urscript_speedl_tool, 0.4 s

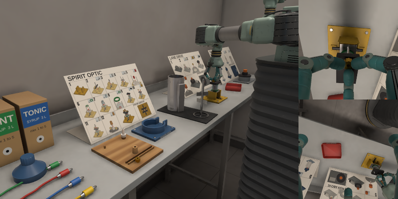R 737 87 1444, 0 100 0, -79 0 -61, 142, tips 0 -82 147, 71 41 147, -71 41 147. L 403 327 1348, 0 100 1, -100 0 10, 12, tips 0 14 132, 11 -8 132, -13 -6 132. Base. Camera 458, 0 32 95, 100 1 0

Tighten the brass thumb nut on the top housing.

speedl(in_tool([0.000, 0.000, 0.000, 0.00, 0.00, 0.00]), a=5) # right
rq_move(0) # right
set_thumb([0.000, 0.000, 0.000]) # right
set_index([0.000, 0.000, 0.000]) # right
set_middle([0.000, 0.000, 0.000]) # right
speedl(in_tool([0.000, 0.000, 0.003, 0.01, 0.00, 2.10]), a=5) # left
rq_move(255) # left
set_thumb([0.000, 0.000, 0.000]) # left
set_index([0.000, 0.000, 0.000]) # left
set_middle([0.000, 0.000, 0.000]) # left
set_base([0.000, 0.000, 0.000])
